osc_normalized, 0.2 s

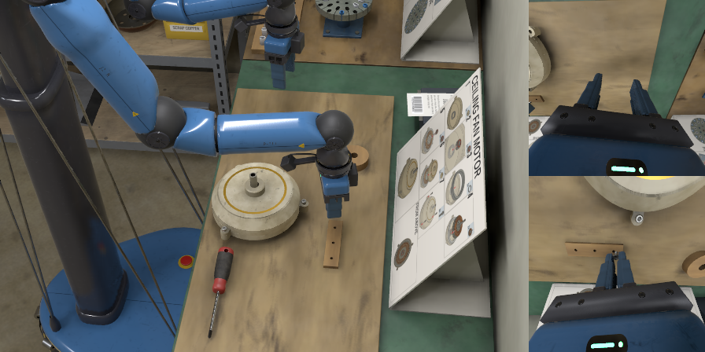R 530 -146 72, 0 0 -100, -23 97 0, 9. L 390 160 158, 0 -1 -100, 19 98 -1, 51. Base. Camera 640 -1313 1436, -14 67 -73, 99 15 -6

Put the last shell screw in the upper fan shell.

[-0.186, 0.099, 0.137, 0.002, -0.004, 0.400, 1.00, 0.000, 0.000, 0.000, 0.000, 0.000, 0.000, -0.09, 0.000, 0.000, 0.000]
